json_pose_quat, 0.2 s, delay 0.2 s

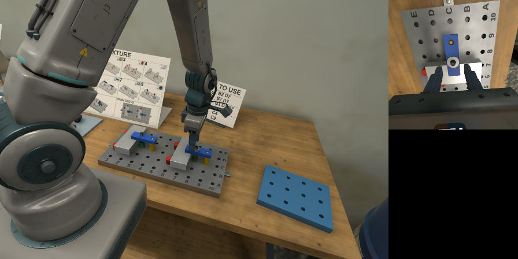R 412 -182 106, 1 -1 -100, -100 1 -1, 42. Base. Camera -131 -283 552, 80 15 -58, 25 -96 9
{"arm": {"position": [0.412, -0.182, 0.106], "rotation": [0.000, -0.704, 0.710, -0.004], "gripper": 0.042}, "base": [0.000, 0.000, 0.000]}

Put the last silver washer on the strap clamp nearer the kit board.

{"arm": {"position": [0.416, -0.091, 0.129], "rotation": [0.003, -0.704, 0.710, -0.001]}}
